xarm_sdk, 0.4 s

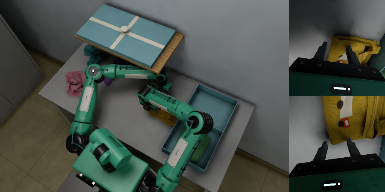R 481 30 50, 6 -10 -99, -1 -100 10, 54. L 613 26 50, -4 -10 -99, -1 -99 10, 54. Base. Camera -96 -393 1452, 39 32 -86, 52 -85 -8
right.set_servo_cartesian([481.2, 30.1, 50.3, 174.4, -3.7, -0.4])
right.set_gripper_position(418)
left.set_servo_cartesian([613.3, 26.4, 50.0, 174.2, 2.4, -1.0])
left.set_gripper_position(419)
base.move(0.0, 0.0, 0.0)

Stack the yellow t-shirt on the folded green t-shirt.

right.set_servo_cartesian([484.1, 29.8, 36.6, 174.4, -4.0, -4.1])
right.set_gripper_position(395)
left.set_servo_cartesian([616.7, 21.0, 36.3, 173.8, 2.9, -4.7])
left.set_gripper_position(396)
